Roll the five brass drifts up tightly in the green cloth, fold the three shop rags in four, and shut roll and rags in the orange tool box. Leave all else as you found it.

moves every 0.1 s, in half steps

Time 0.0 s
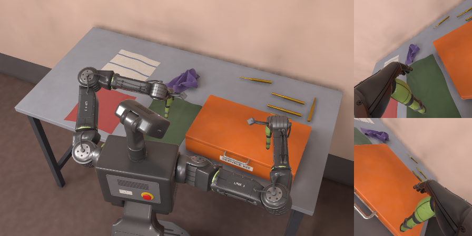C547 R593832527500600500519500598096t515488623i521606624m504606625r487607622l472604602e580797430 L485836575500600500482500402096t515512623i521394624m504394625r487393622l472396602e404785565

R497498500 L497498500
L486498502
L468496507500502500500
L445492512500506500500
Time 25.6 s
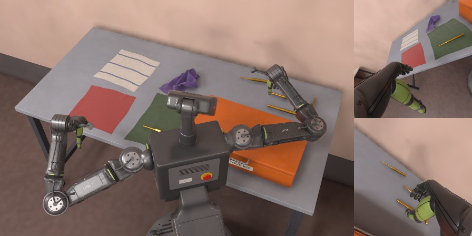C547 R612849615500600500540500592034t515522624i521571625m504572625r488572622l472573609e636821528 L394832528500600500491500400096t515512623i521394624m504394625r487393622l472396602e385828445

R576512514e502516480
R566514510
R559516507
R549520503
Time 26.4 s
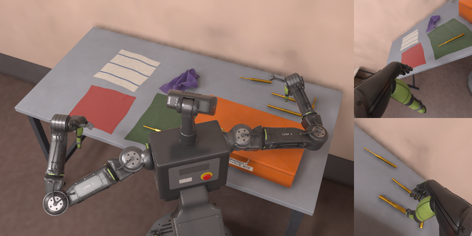C547 R634865616500600499540500592034t515522624i521571625m504572625r488572622l472573609e637826521 L394832528500600500491500400096t515512623i521394624m504394625r487393622l472396602e385828445

R517572500
R510556500
R506542499
R500520500
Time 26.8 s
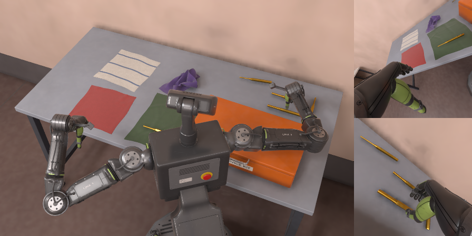C547 R636877616500600500540500592034t515522624i521571625m504572625r488572622l472573609e637827519 L394832528500600500491500400096t515512623i521394624m504394625r487393622l472396602e385828445

hold
R499498502
hold
R499500502
R497504500
R497510500
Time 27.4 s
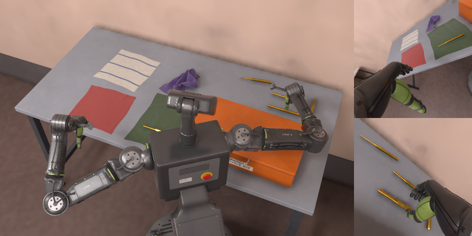C547 R636877616500600500540500591034t515522624i521571625m504572625r488572622l472573609e637827519 L394832528500600500491500400096t515512623i521394624m504394625r487393622l472396602e385828445

R497516500
R497520500
R497522500
R498522499
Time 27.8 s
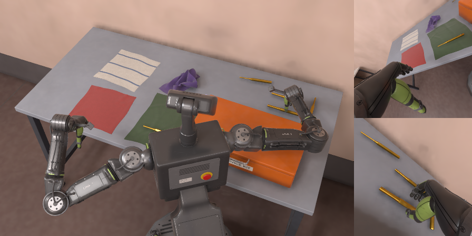C547 R636881616500600500540500591034t515522624i521571625m504572625r488572622l472573609e637827519 L394832528500600500491500400096t515512623i521394624m504394625r487393622l472396602e385828445

R497520498
R497518500
R497514500e499508502
R497508500
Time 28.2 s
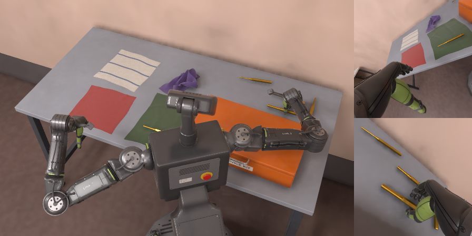C547 R636886615500600500540500591034t515522624i521571625m504572625r488572622l472573609e637827519 L394832528500600500491500400096t515512623i521394624m504394625r487393622l472396602e385828445

hold
R499500502
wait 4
R498498503
R496498502
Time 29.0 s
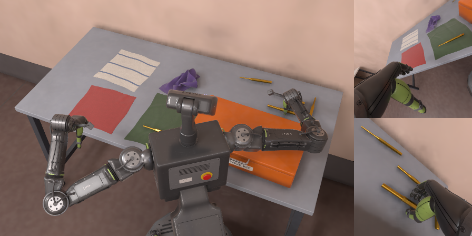C547 R635886615500600500540500591034t515522624i521571625m504572625r488572622l472573609e637827519 L394832528500600500491500400096t515512623i521394624m504394625r487393622l472396602e385828445

R496500502
hold
hold
hold
Rt500506500i500495500m500496500r500495500l500495500
